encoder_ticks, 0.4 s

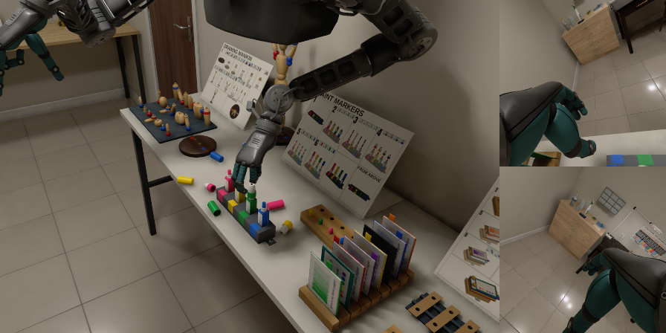R joints 45 36 -42 123 33 -101 52, 511 -141 1303, 0 0 -100, 100 0 0, 96, tips 15 -12 123, 23 106 124, 6 106 125, -10 40 66. L joints -66 5 -31 131 -61 -46 60, 134 107 1010, 0 0 -100, -97 -23 1, 46, tips 15 -17 124, 24 -77 125, 6 -77 125, -10 -40 66. Torso joints 632. Base. Camera 683 706 1585, -57 -62 -54, -74 67 1
2562,2461,1565,3446,2418,899,2644,96,15,-12,123,23,106,124,6,106,125,-10,40,66,1291,2104,1698,3542,1352,1528,2728,46,15,-17,124,24,-77,125,6,-77,125,-10,-40,66,632,0,0,2048

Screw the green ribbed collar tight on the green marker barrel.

2562,2461,1565,3446,2418,900,2644,96,15,-12,123,23,106,124,5,106,125,-10,40,66,1348,2075,1563,3376,1145,1301,3127,46,15,-16,124,24,-78,125,6,-77,125,-10,-41,65,632,0,0,2048
